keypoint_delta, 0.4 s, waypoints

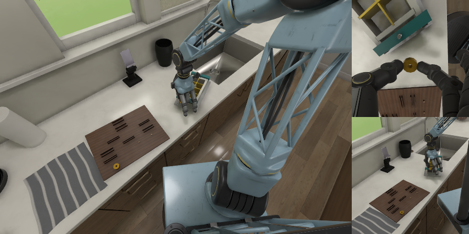R 36 640 550, 0 100 0, 46 0 -89, 24, tips 0 -25 175, 30 94 176, 0 22 177, -30 94 177. Camera 1677, 0 83 56, 100 0 0

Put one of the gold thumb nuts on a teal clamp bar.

R531500539506499486496499514t500509497i500500500m500485495r500500500
